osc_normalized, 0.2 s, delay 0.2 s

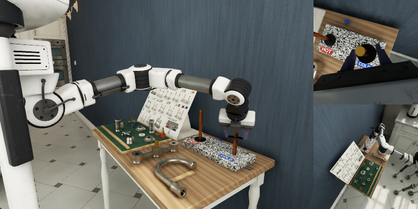R 715 -447 109, 58 8 -81, 14 -99 0, 53. Base. Camera -14 -577 372, 81 55 -20, 56 -83 -1

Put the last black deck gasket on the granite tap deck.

[0.006, -0.002, -0.124, 0.000, 0.000, 0.000, 0.07, 0.000, 0.000, 0.000]
